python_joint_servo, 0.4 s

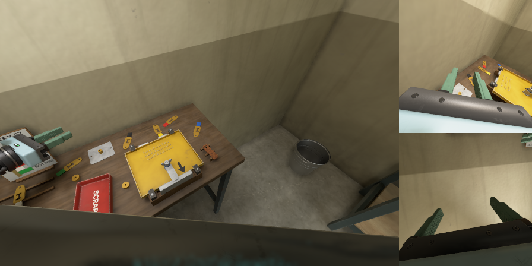R joints 102 38 -36 119 -106 81 29, 449 -107 1419, 70 62 -36, -69 72 -9, 110. L joints 17 105 -51 111 -104 -33 9, 428 485 1025, 90 -35 -26, -36 -93 1, 37. Torso joints 499. Base. Camera 116 6 1421, 66 5 -75, 7 -100 0
right.servo_j([1.777, 0.663, -0.632, 2.070, -1.850, 1.422, 0.503])
right.gripper.move(0.110)
left.servo_j([0.302, 1.833, -0.894, 1.945, -1.814, -0.581, 0.162])
left.gripper.move(0.037)
torso.move(0.499)
base.move(0.000, 0.000, 0.000)

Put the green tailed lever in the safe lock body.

right.servo_j([1.775, 0.663, -0.632, 2.070, -1.850, 1.421, 0.503])
left.servo_j([0.009, 1.942, -0.789, 1.672, -2.320, -0.758, 0.660])
